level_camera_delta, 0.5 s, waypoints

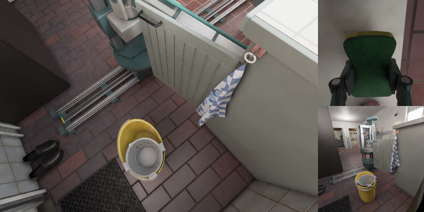R 482 918 387, 2 100 -1, -61 2 79, 43. Base. Camera 1173, -9 94 33, 99 10 0

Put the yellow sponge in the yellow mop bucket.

R446376537494505491498
